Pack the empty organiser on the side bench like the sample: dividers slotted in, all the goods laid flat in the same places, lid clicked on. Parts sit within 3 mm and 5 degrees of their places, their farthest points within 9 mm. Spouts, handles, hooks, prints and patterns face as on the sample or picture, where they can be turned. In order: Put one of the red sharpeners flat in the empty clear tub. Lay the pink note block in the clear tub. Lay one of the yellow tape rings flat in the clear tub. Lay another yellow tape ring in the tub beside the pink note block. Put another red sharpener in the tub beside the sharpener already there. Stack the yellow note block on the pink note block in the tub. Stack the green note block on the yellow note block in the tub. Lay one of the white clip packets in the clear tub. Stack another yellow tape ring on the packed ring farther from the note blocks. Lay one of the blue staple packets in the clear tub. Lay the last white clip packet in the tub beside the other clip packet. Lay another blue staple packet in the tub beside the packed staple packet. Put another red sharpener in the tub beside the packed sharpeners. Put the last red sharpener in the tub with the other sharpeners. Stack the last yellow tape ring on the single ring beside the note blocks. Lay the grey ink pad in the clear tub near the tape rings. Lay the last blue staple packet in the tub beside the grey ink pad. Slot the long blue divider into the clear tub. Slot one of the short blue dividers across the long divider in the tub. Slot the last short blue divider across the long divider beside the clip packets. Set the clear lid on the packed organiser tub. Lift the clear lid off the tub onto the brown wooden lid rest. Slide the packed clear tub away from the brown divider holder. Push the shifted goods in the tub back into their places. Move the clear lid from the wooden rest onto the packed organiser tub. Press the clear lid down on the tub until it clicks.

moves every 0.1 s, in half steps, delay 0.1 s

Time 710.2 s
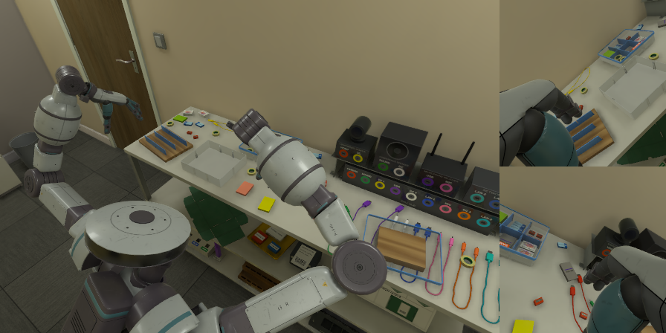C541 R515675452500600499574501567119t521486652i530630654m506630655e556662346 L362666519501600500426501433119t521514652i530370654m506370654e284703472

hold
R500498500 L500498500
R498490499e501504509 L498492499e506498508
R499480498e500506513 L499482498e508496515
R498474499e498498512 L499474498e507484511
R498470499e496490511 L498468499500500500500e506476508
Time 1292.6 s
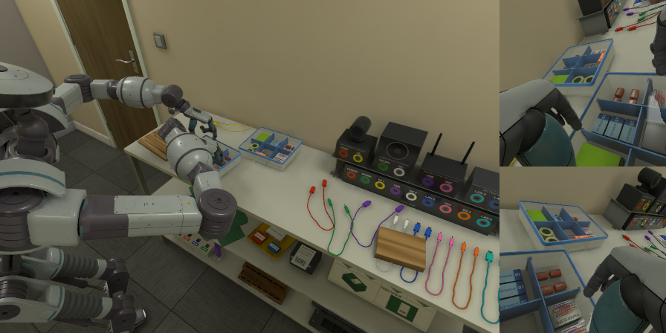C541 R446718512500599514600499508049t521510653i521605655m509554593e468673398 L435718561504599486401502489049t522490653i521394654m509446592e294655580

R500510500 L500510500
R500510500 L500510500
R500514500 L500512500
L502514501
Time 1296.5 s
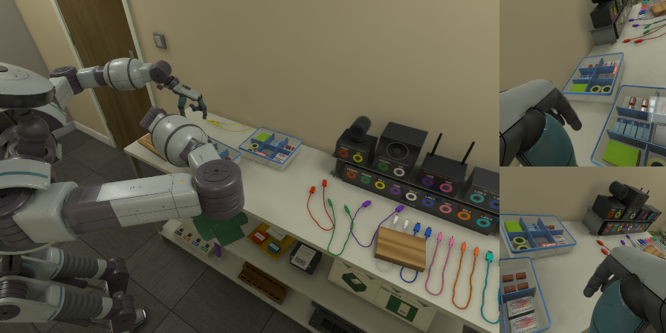C541 R442692487500599514600499508049t522510653i521605655m509554593e477631381 L425692571503599486401501489049t521490654i521394654m509446592e284645580

done
